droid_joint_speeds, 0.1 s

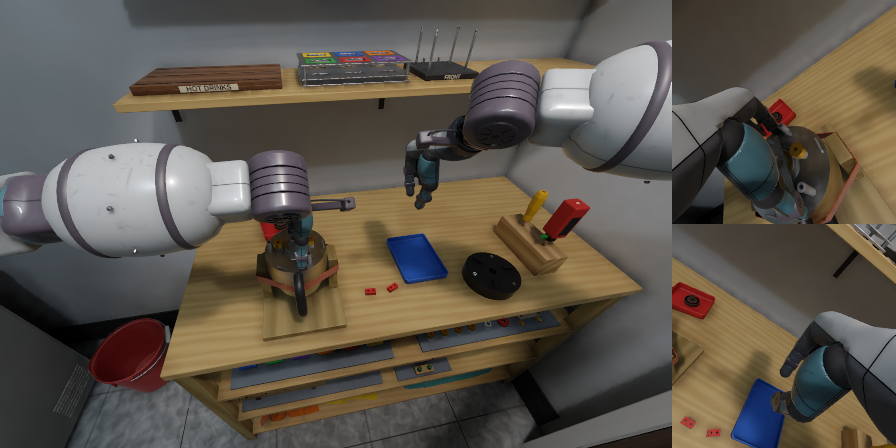R joints 140 68 -113 128 64 -67 66, 636 -270 280, 0 0 -100, 100 0 0, 12, tips 21 35 153, 23 81 155, 9 54 93. L joints 109 34 -90 125 48 -91 89, 627 -4 192, 0 3 -100, -100 0 0, 71, tips 22 5 153, 21 -120 154, 8 -54 92. Torso joints 471. Base. Head -10 42. Camera 203 -14 618, 73 -13 -67, -17 -99 0

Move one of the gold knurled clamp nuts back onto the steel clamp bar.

[0.00, 0.00, 0.00, 0.00, 0.00, 0.00, 0.00, 0.91, 0.000, 0.000, 0.000, 0.000, 0.000, 0.000, 0.000, 0.000, 0.000, 0.09, 0.00, 0.12, 0.02, 0.15, -0.09, -0.05, 0.40, 0.000, 0.000, 0.000, 0.000, 0.000, 0.000, 0.000, 0.000, 0.000, 0.000, 0.000, 0.000, 0.00, 0.00, 0.00]
